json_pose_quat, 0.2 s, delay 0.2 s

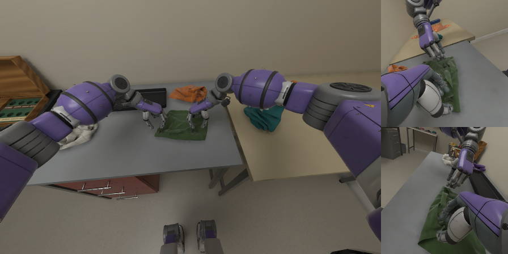R 485 -71 860, -29 0 -96, 25 96 -8, 26, tips 15 26 124, 24 67 125, 7 68 125, -10 40 66. L 500 121 860, -27 1 -96, -16 99 5, 26, tips 15 -26 124, 24 -67 125, 6 -68 125, -10 -40 66. Base. Head -5 55. Camera 143 -6 1342, 57 -5 -82, -9 -100 0
{"right": {"position": [0.485, -0.071, 0.860], "rotation": [0.146, -0.131, -0.980, 0.019], "gripper": 0.026, "thumb": [0.015, 0.026, 0.124], "index": [0.024, 0.067, 0.125], "middle": [0.007, 0.068, 0.125], "ring": [-0.010, 0.040, 0.066]}, "left": {"position": [0.500, 0.121, 0.860], "rotation": [0.134, 0.084, -0.987, -0.015], "gripper": 0.026, "thumb": [0.015, -0.026, 0.124], "index": [0.024, -0.067, 0.125], "middle": [0.006, -0.068, 0.125], "ring": [-0.010, -0.040, 0.066]}, "base": [0.000, 0.000, 0.000], "head": [-0.086, 0.958]}

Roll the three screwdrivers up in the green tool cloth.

{"right": {"position": [0.473, -0.099, 0.880], "rotation": [0.052, -0.133, -0.990, 0.008], "thumb": [0.015, 0.025, 0.124]}, "left": {"position": [0.488, 0.145, 0.880], "rotation": [0.053, 0.085, -0.995, -0.005], "thumb": [0.015, -0.026, 0.125]}}
